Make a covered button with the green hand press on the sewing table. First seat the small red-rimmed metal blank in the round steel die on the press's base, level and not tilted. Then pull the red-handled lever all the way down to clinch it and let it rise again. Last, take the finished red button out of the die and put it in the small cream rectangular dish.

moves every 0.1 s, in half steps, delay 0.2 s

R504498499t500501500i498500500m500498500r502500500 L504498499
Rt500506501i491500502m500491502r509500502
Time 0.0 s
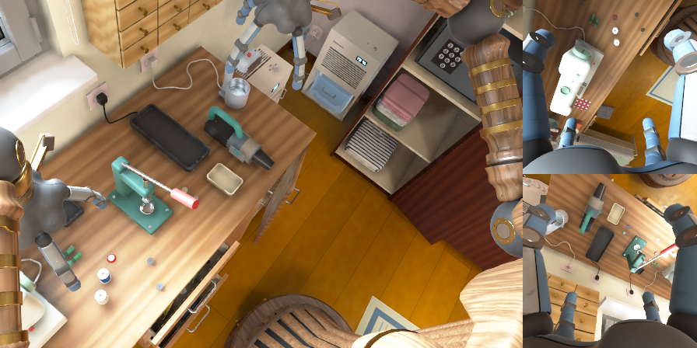C560 R541673426500600500421500439195t500390679i609500679m500609679r391500679e644624423 L441691312500600500579500561196t500610679i610500679m500390679r390500679e477637214

Rt500530508i481500505m500481505r519500505
Rt500530508i481500505m500481505r519500505
Rt500530506i481500504m500481504r519500504
Rt500534501i481500503m500481503r519500503
Rt500538496i481500502m500481502r519500502
Rt500538492i481500501m500481501r519500501
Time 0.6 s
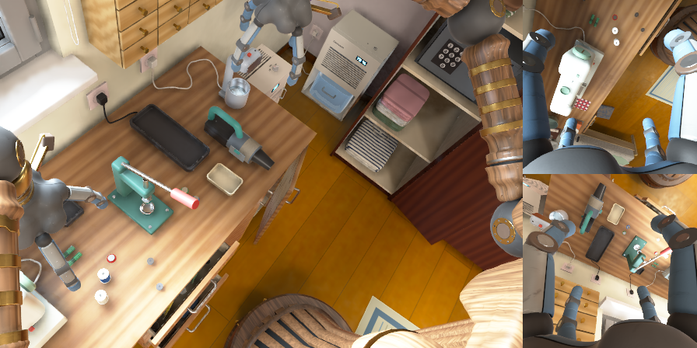C560 R541673426500600500421500439148t500421687i589500684m500589684r411500684e644624423 L441691312500600500579500561196t500610679i610500679m500390679r390500679e477637214

Rt500536487i481500500m500483500r519500500
Rt500534483i481500499m500487499r519500499
Rt500529483i481500498m500490498r519500498
Rt500524486i481500497m500493498r519500497
Rt500519488i481500496m500494498r519500496
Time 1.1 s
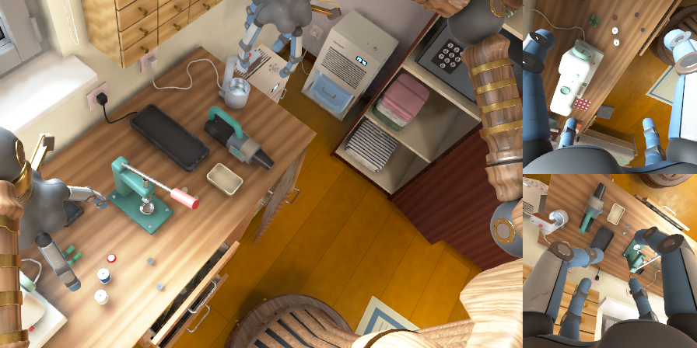C560 R541673426500600500421500439065t500478675i561500686m500563686r439500686e644624423 L441691312500600500579500561196t500610679i610500679m500390679r390500679e477637214

Rt500517489i483500496m500494497r517500496
Rt500518483i485500497m500494498r515500497
R506498499t500519477i488500497m500494497r512500497
R508498498t500518479m500495497
R508498498t500515479
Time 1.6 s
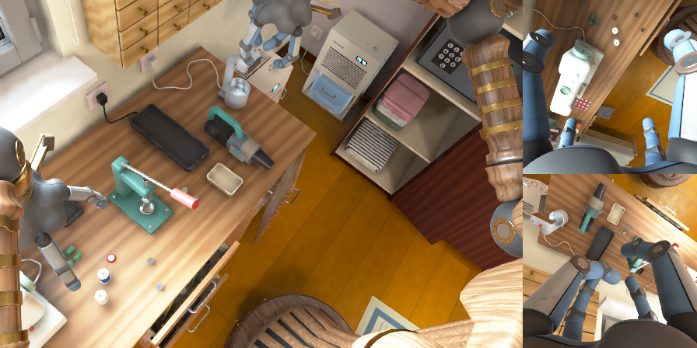C560 R541673426500600500421500439021t500512653i535500681m500553682r465500681e644624423 L441691312500600500579500561196t500610679i610500679m500390679r390500679e477637214

Rt500509484
Rt500505489
Rt500502494
R501500494500498500500
R491512475504492501500
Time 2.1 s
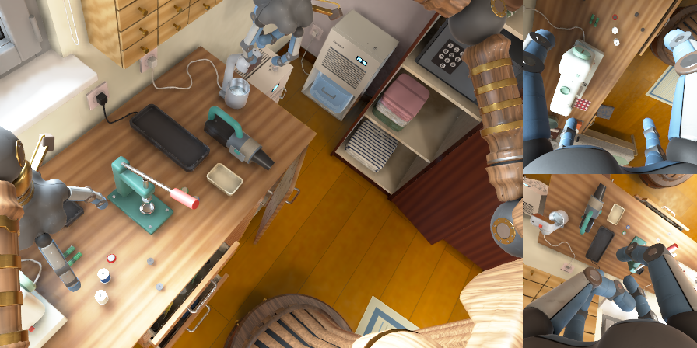C560 R542673426500600500421500439000t500533623i528500679m500548679r472500679e645624423 L441691311500600500579500561196t500610679i610500679m500390679r390500679e477637214

R478524454509482502500t500500501
R467534431511474502500t500500501e463510491
R458540419513470501500e454510487
R455544413513468503500e448512484
R455546411513468503500e445516483
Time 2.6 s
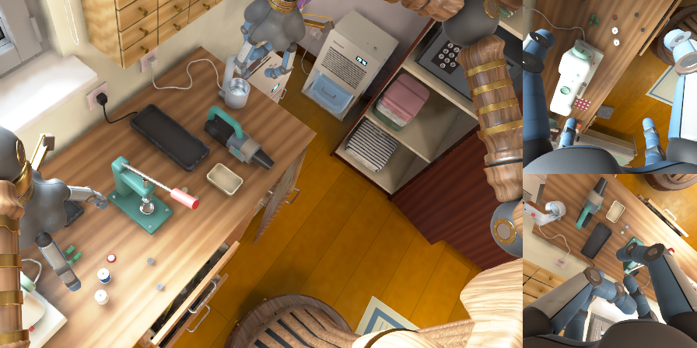C560 R537678417499600505429503429000t500534621i527500679m500548679r473500679e640626422 L441691312500600500579500561196t500610679i610500679m500390679r390500679e477637214

R457546413513466503500e441516480
R458546415513466503500e440516478
R458544415513468503500e437518474
R457544413513468503500e434518469
R455546413513466503500e436520466
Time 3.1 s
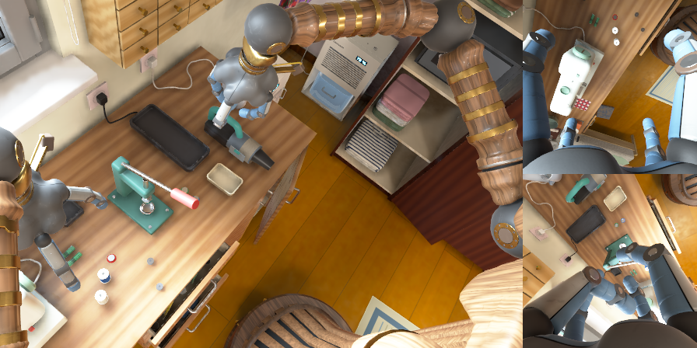C560 R523691394494598517454512412000t500534622i527500679m500548679r473500679e626628417 L441691311500600500579500561196t500610679i610500679m500390679r390500679e477637214

R455546413513466503500e435522465
R458546415513466503500e437520462
R458550417513468503500e436522458
R458554419513468503500e438528458
R459558421513466503500e440532455
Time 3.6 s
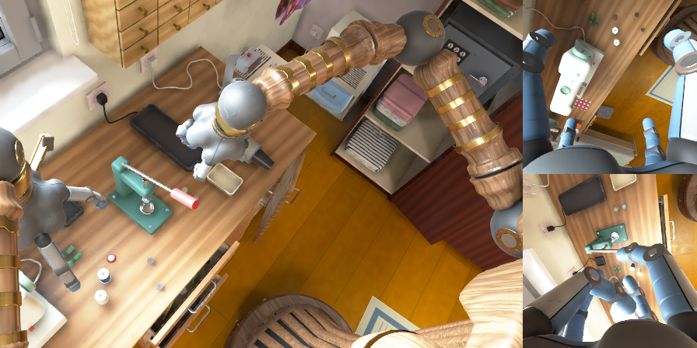C560 R510704370485595526483524404000t500534622i527500679m500548679r473500679e609632407 L441691311500600500579500561196t500610679i610500679m500390679r390500679e477637214

R460562425513466503500e443532455
R460566429511466504500e445536454
R461570433513466503500
R462574436513466505500
R464578438513466505500
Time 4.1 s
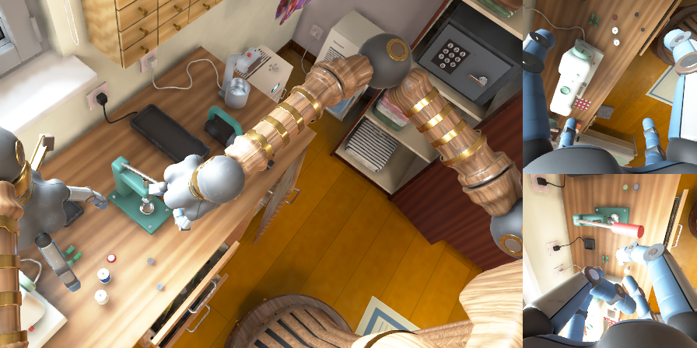C560 R497721349474591531513535407000t500534622i527500679m500548679r473500679e593640395 L441691311500600500579500561196t500610679i610500679m500390679r390500679e477637214

R465578440513466503500e457544452
R468582443513466503500e461544453
R473584448513466505500e469546460
R481590457513466505500e474550465
R487594466513464503500 L504496501
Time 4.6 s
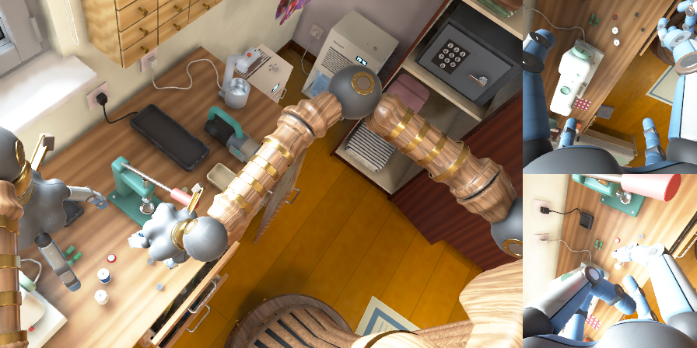C560 R486743332462586533540547422000t500534622i527500679m500548679r473500679e581651382 L441691311500600500579500561196t500610679i610500679m500390679r390500679e477637215

R495600477513464503500
R505604485513466503500e493558487 Le497504505
R513606495511466504500e499556496
R516604501511466504500e502556498
R519604504513468503500e504558497
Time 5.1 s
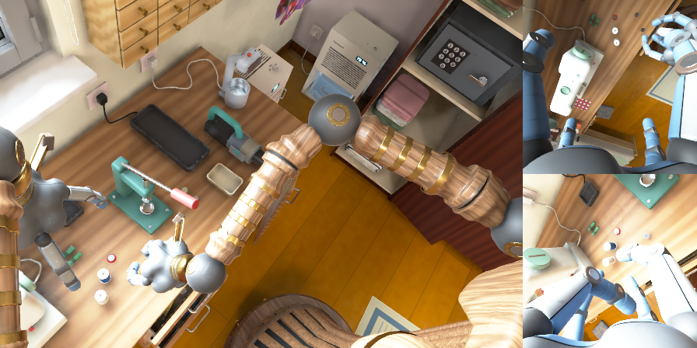C560 R482767323451582530559557443000t500534622i527500679m500548679r473500679e576665374 L441691312500600500579500561196t500610679i610500679m500390679r390500679e477637215

R519598504511470504500e503558495
R517580505509476502500
R511554504507484503500
R507526503502492502500
hold
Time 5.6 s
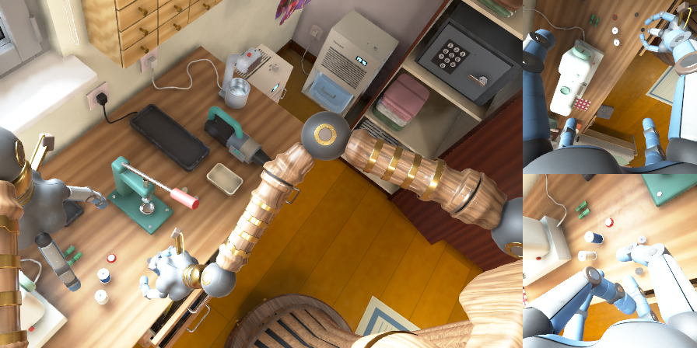C560 R485796322441577522572564471000t500534622i527500679m500548679r473500679e577679374 L441691312500600500579500561196t500610679i610500679m500390679r390500679e477637215

hold
hold
hold
hold
R502498502
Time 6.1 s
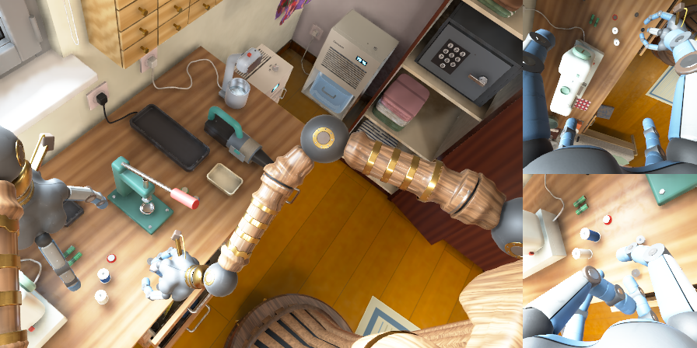C560 R486800323439577521572564475000t500534622i527500679m500548679r473500679e577681374 L441691312500600500579500561196t500610679i610500679m500390679r390500679e477637215

hold
R502496502
hold
hold
Rm500497500
Rm500492502
